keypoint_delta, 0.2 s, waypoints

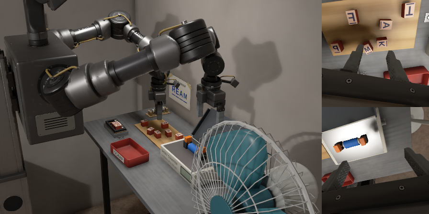R 170 572 1182, 0 100 0, 44 0 -90, 110. L -9 705 1513, -1 100 0, 16 0 -99, 47. Camera 816, 0 40 91, 100 0 0

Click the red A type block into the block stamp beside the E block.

R500500500 L537520492516500503489501496
